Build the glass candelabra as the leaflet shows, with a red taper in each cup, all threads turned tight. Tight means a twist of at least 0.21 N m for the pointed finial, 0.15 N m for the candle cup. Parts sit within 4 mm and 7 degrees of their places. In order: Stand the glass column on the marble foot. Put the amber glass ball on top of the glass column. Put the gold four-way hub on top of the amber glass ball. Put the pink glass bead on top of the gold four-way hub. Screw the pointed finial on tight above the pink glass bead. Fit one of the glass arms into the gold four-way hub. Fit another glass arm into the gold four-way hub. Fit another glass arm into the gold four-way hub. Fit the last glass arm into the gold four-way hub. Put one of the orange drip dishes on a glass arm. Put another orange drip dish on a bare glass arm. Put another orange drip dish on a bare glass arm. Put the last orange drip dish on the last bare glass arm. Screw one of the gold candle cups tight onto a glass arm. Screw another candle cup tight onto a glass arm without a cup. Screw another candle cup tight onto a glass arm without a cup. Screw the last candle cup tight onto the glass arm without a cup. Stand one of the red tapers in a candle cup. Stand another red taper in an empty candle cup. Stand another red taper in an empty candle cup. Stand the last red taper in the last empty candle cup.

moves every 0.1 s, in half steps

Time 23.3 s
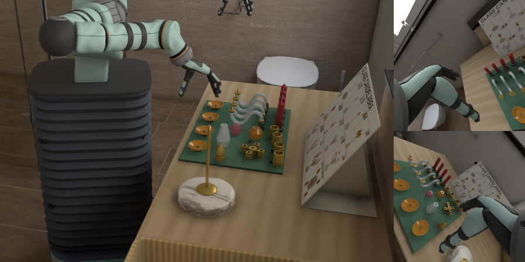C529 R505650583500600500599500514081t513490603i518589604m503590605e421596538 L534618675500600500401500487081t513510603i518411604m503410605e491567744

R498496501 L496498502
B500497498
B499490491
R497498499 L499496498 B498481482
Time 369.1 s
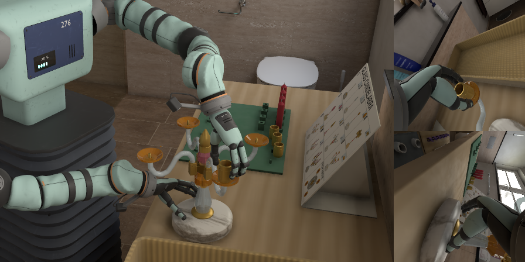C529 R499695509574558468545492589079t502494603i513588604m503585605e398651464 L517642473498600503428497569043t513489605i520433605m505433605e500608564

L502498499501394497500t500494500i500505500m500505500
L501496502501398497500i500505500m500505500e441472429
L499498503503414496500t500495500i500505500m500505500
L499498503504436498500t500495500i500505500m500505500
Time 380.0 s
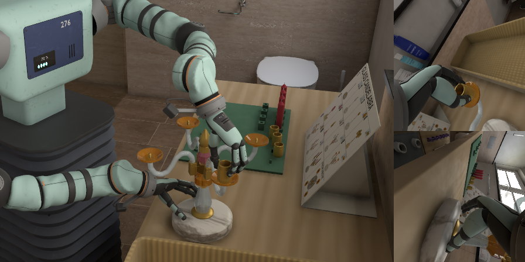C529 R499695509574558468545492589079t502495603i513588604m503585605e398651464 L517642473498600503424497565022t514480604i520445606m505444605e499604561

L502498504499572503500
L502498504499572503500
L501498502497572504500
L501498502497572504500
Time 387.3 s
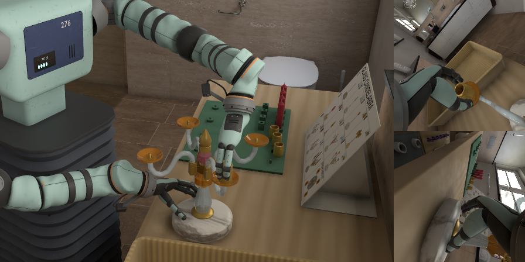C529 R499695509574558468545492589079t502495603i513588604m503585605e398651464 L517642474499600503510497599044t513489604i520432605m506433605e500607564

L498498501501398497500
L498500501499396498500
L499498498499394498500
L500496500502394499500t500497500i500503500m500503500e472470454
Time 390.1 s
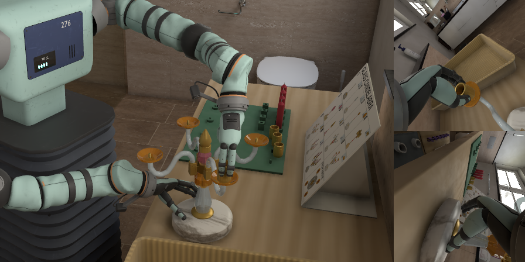C529 R499695509574558467545492589079t502495603i513588604m503585605e398651464 L517642474499600502503498600022t513479604i521444605m506444605e502607565

L499500503499558503500
L499498503501544502500t500488497i498507498m499507498
L499498503500524500500t500496499i499502499m500502499
L499498503500508500500t500501500i500499500m500499500
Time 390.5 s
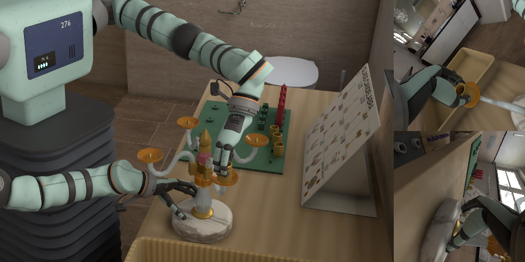C529 R499695509574558468545492589079t502495603i513588604m503585605e398651464 L517642473499600502536498593023t513479604i520444605m505444605e497604558

Lt500501500i501499500
Lt500502500i500499500m500498500
Lt500502500i500498500m500498500
Lt500505500i500494500m500494500
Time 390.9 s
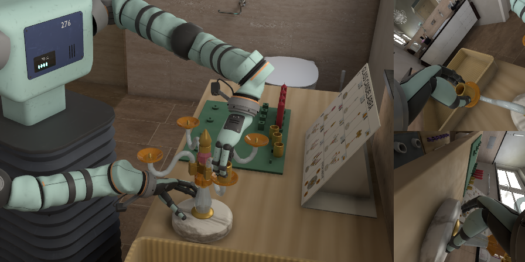C529 R499695509574558468545492589079t502495603i513588604m503585605e398651464 L517642473498600503537498593028t513481604i521441605m505441606e496603558

Lt500508500i500491500m500490499
Lt500506500i499493500m500492500
Lm500496500
hold
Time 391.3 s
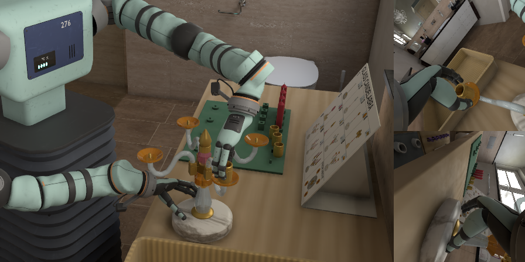C529 R499695509574558468545492589079t502495603i513588604m503585605e398651464 L517642474499600503537498593043t513488604i520433605m505432605e496603558

hold
L501500502500486500500
L501500502500468500500
L501500502501438497500
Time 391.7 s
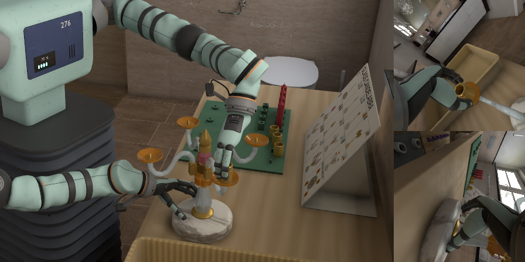C529 R499695509574558468545492589079t502495603i513588604m503585605e398651464 L517643474499600503519497598043t513488604i520433605m505432605e499605561

L499498503501410497500
L496498502501398497500
L498500501499394498500
L500498500499394498500e489470474
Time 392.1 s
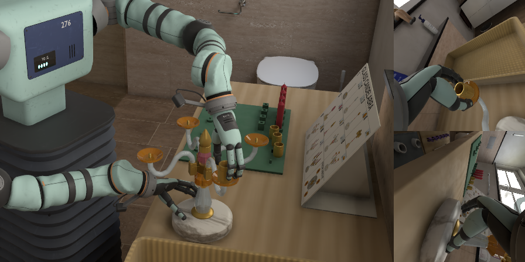C529 R499695509574558468545492589079t502494603i513588604m503585605e398651464 L517643474499600503445497584043t513488604i520433605m505432605e503604567

L499498498502394499500t500496500i500503500m500503500
L502496499501394497500t500494500i500505500m500505500
L502496499503398496500i500505500m500505500
L500496500503414496500t500496500i500505500m500505500
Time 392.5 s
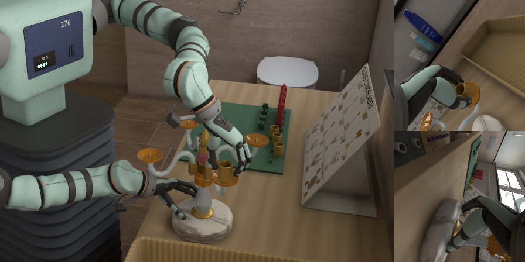C529 R499695509574558468545492589079t502495603i513588604m503585605e398651464 L517643473498600502402498522033t513483604i520438605m505437605e494599555

L497498504501436497500t500496500i500505500m500505500
L497498504502466499500i500505500m500505500
Lt500497500i500505500m500505500
Lt500496500i500506500m500505500
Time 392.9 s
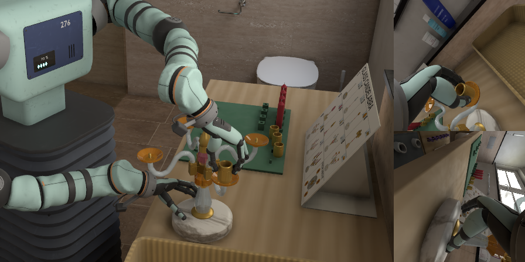C529 R499695509574558468545492589079t502495603i513588604m503585605e398651464 L517642473499600502400499500026t513481604i520443606m505442606e486598547

Lt499500500i500501500m500501500
Lt500493499i499503499m500503499
L501500502500504500500t501486497i499506498m500506498
L501500502500518500500t502482495i499509497m499508496
L500498504498534501500
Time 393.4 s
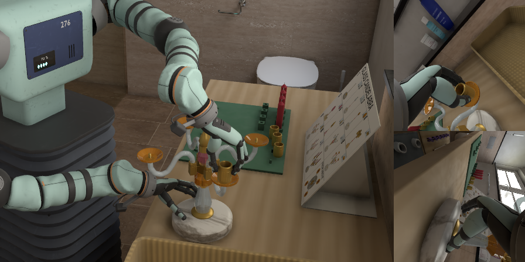C529 R499695508574558468545492589079t502495603i513588604m503585605e398651464 L517643473499600503400499506023t513480604i520444605m505444605e488598549

L500498504499552503500t501482495i499510498m500509497
L501498502499564503500e548506550
L501498502499570503500i498511497
L501498502499572503500
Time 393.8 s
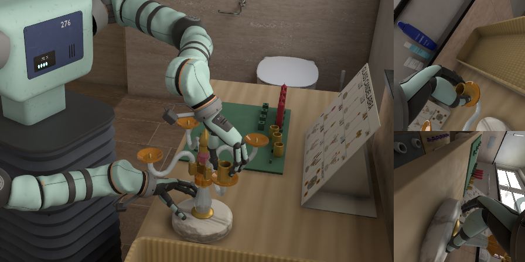C529 R499695509574558468545492589079t502495603i513588604m503585605e398651464 L517643473499600503413498549023t513479604i520444606m506444605e498600559

L501498502499572503500
L502498504499572503500
L500498504497572504500
L499500503497572504500
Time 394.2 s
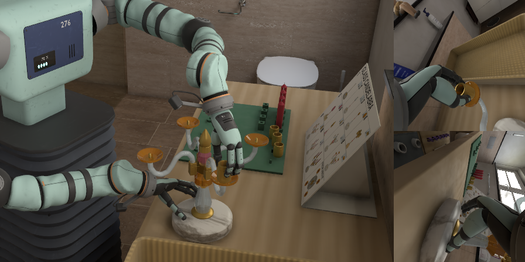C529 R499695509574558468545492589079t502495603i513588604m503585605e398651464 L517642473499600503451497587023t513479604i520444606m506444605e503603567

L501500502499572503500
L501500502499572503500
L501500502499572503500
L502500504499570503500
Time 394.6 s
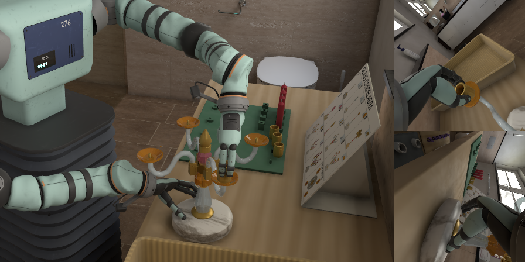C529 R499695509574558468545492589079t502495603i513588604m503585605e398651464 L517642473499600503504497600023t513479604i520444606m506444605e502606565

L499498503499558503500
L499498503499542503500t500486497i499508498m499506498
L499500503500524500500t500495499i500503499m500502499
Lt500501500i500499500m500499500
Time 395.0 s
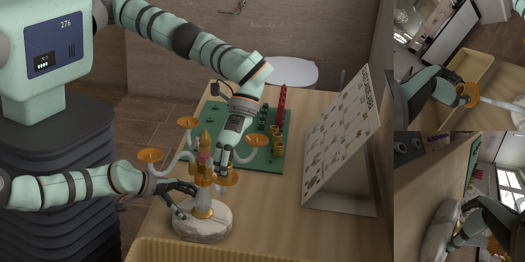C529 R499695509574558468545492589079t502495603i513588604m503585605e398651464 L517643473499600502536498593024t513480605i520444606m505443605e496603558

L500498504500502500500i500499500
Lt500502500i500498500m500498500
Lt500502500i500498500m500498500
Lt500506500i500494500m500494500
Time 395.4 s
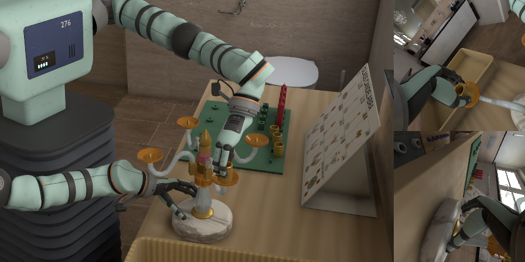C529 R499695509574558468545492589079t502495603i513588604m503585605e398651464 L517643474499600502537498593028t513482605i520441606m506441606e496603558

Lt500508500i500491500m500491500
Lt500506500
Li500496500m500496500
hold
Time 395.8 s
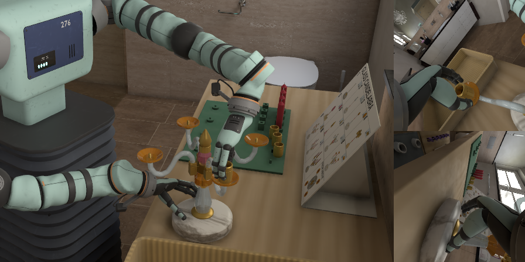C529 R499695509574558468545492589079t502495603i513588604m503585605e398651464 L517643474499600502537498593044t513489605i520432606m506432606e496603558

hold
hold
L500498500500486500500
L500498500502468499500
L501498502501438497500
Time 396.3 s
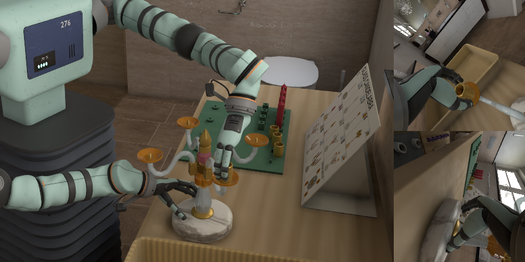C529 R499695509574558468545492589079t502495603i513588604m503585605e398651464 L517643473499600503520497598044t513489605i520432606m506432606e498605561

L499498503501410497500
L496498502499398498500
L498498501499394498500e506470499
L499498498502394499500
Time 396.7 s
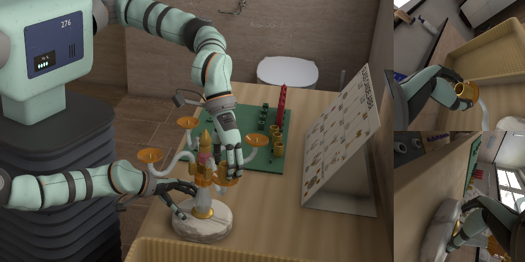C529 R499695509574558468545492589079t502494603i513588604m503585605e398651464 L517643474499600503446497584044t513489605i520432606m506432606e503602567

L501498497501394497500t500496500i500503500m500504500
L502498499501394497500t500494500i500506500m500506500
L500496500501398497500
L500496500503414496500t500495500i500506500m500506500
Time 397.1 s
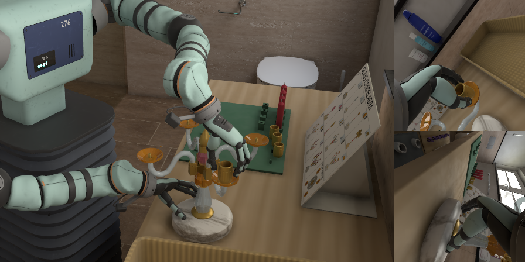C529 R499695509574558468545492589079t502494603i513588604m503585605e398651464 L517643473498600502403498522033t513484605i520438606m506438606e494598555

L499498503503436496500t500496500i500507500m500506500
L499498503502466499500t500496500i500507500m500506500
L499498503t500496500i500507500m500506500
Lt500501500i500507500m500501500
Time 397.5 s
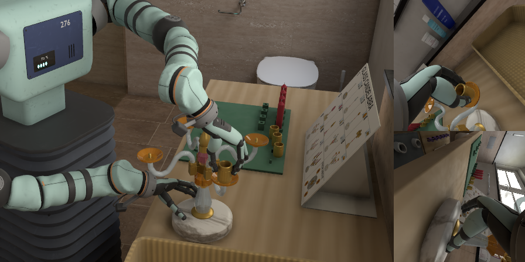C529 R499695509574558468545492589079t502495603i513588604m503585605e398651464 L517642473499600502400499501025t513481605i520444606m506443606e486597547

Lt501490498i499506498m500505498
Lt502480494i498509496m499509495
L499500503500504500500t502479494m499509496
L499498503500520500500t502479494i498510497m499510497
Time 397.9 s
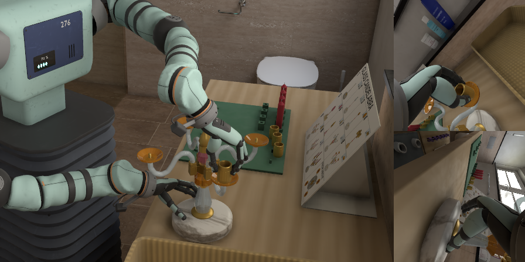C529 R499695508574558468545492589079t502495603i513588604m503585605e398651464 L517643473499600503400499504022t513480604i520445605m505444605e486597548

L502498504498538501500
L502498504499556503500t501479494i498512497
L499498503499572503500t501477492i498513496m500511495e552504554
L499498503499580503500t501474491i498514495m500512495
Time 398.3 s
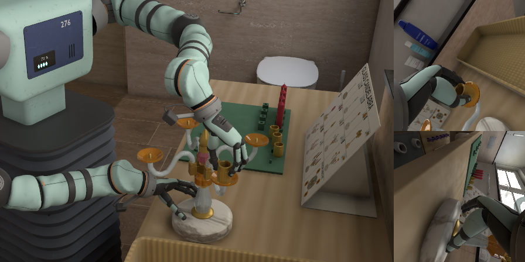C529 R499695509574558468545492589079t502495603i513588604m503585605e398651464 L517643473499600503412498548022t514479604i520445606m504445605e496598557

L500498504499580503500t501473490i498515495m500513494
L500498504498580505500
L501500502498582505500
L501500502499582503500
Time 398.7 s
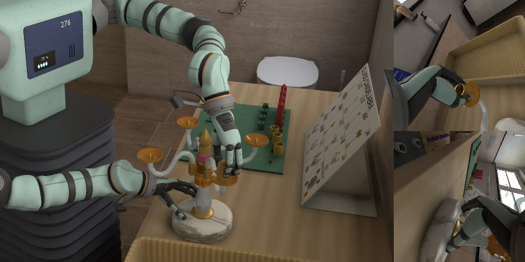C529 R499695509574558468545492589079t502495603i513588604m503585605e398651464 L517643473499600503456497590021t514479604i520445606m504445605e503602566

L500498504499578503500
L502498504497570504500
L501500502497560504500
L499498503499550503500
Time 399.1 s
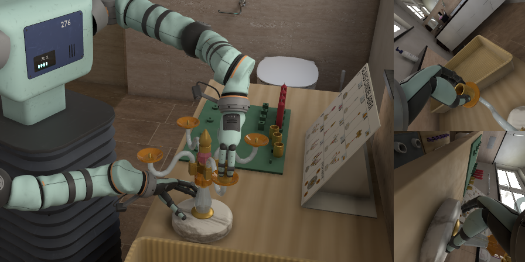C529 R499695509574558468545492589079t502495603i513588604m503585605e398651464 L517643473499600502505498600021t513479604i520445606m504445605e502605566

L499498503499544503500
L501498502500538500500
L501498502500532500500
L499498503500524500500
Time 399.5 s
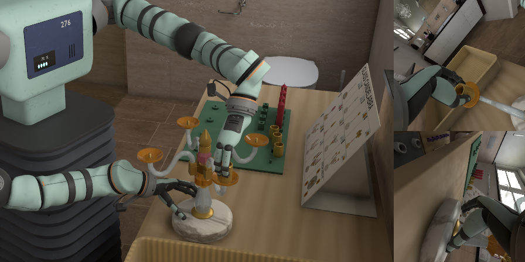C529 R499695509574558468545492589079t502495603i513588604m503585605e398651464 L517643473499600502532498595021t513479604i520445606m504445605e498604560

L499498503500516500500t500474490
L500498504500508500500
L499498503
hold
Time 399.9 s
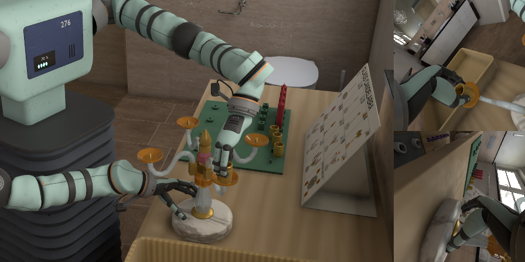C529 R499695509574558468545492589079t502495603i513588604m503585605e398651464 L517643474499600502537498593021t512479604i520445606m504444605e497603558

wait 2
Lt500486497i499508498m501507498
Lt501500500i500501500m500501500
Lt500501500i500499500m500499500
Lt500501500i500498500m499499500
Lt500501500i500498500m500498500
Lt500502500i500498500m500498500
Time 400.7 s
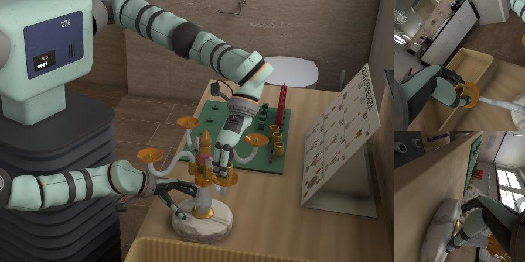C529 R499695509574558468545492589079t502495603i513588604m503585605e398651464 L517643474499600502537498593027t513481605i521442606m504442606e496603558

Lt500507499i499491499m500492499
Lt500507500m501491499
Lt500505500m501494499
hold
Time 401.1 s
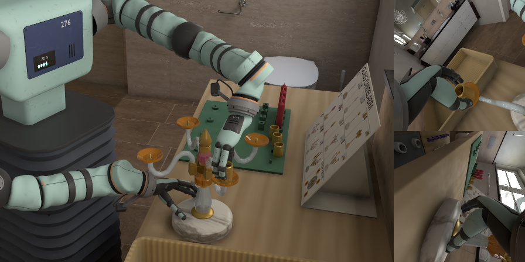C529 R499695509574558468545492589079t502495603i513588604m503585605e398651464 L517643474499600502537498593042t512488604i520434605m505434605e497603558

hold
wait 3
L501498502500488500500i500499500m500499500
L501498502502468499500
L501498502502442499500
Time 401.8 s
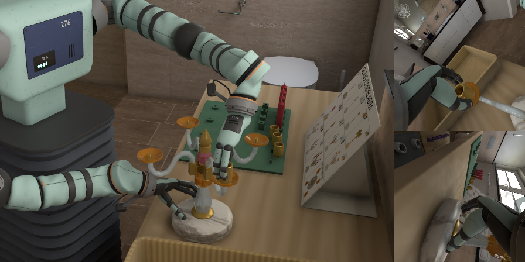C529 R499695509574558468545492589079t502495603i513588604m503585605e398651464 L517643474499600503526497597043t512488604i520433605m505433605e499604561

L501498502501418497500
L499500503501408497500
L498498501499406498500t500497500i500502500m500502500e510472506
L499498498499406498500t500495500i500505500m500505500
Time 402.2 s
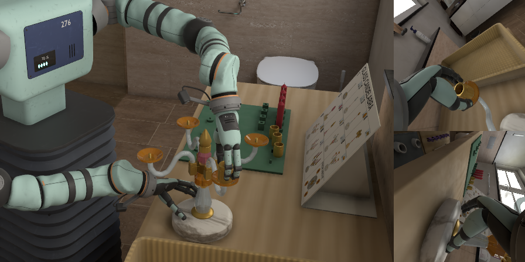C529 R499695509574558468545492589079t502494603i513588604m503585605e398651464 L517643474499600503461497592042t513488604i520433605m505433605e504602567

L499498498499408498500t500495500
L500496500500422500500t500495500i500505500m500504500
L503496501502442499500t500496500i500504500m500504500
L500498500502468499500t500496500i500504500m500504500
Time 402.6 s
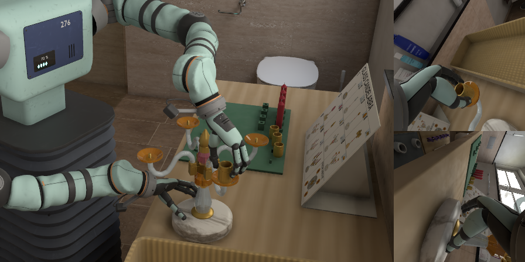C529 R499695509574558468545492589079t502495603i513588604m503585605e398651464 L517643473498600503417497556031t513482605i520439605m505439605e499598561

Lt500496500i500504500m500504500
Lt500496500i500504500m500504500
L501498502500502500500t500501500i500504500m500499500
Lt500496499i500501500m500502500
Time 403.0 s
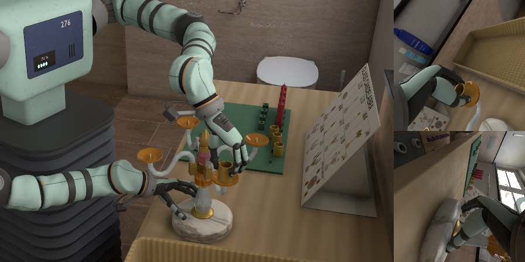C529 R499695509574558468545492589079t502494603i513588604m503585605e398651464 L517643473499600503415498552026t513480605i520443605m505441605e499597560

L499500503500504500500t501485496i500505499m500506498
L499498503500518500500t502476492i499510497m500511496
L501498502501534502500
L501498502499550503500t501478493i498512497m500512496
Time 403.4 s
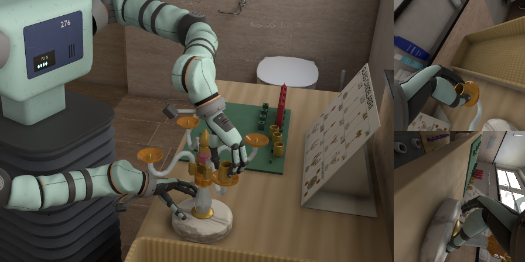C529 R499695509574558468545492589079t502495603i513588604m503585605e398651464 L517643473499600503423497563022t514477604i520443605m505442605e500598562

L501498502499564503500t501477492
L501498502499570503500t501475491i498513496m499512496
L501498502497570504500t501474490m499512495
L501498502497564504500t500474490
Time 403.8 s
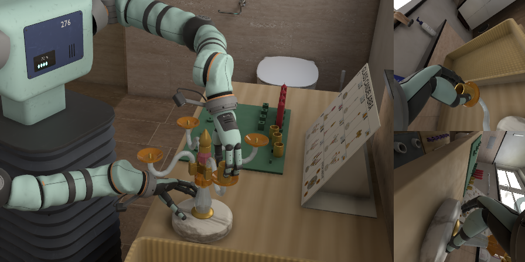C529 R499695509574558468545492589079t502494603i513588604m503585605e398651464 L517643473499600503463497593022t516478604i519444605m505444605e503602567

L499500503498556501500t498474490m500511496
L499500503498550501500
L501500502499544503500
L501498502499536503500t495475491
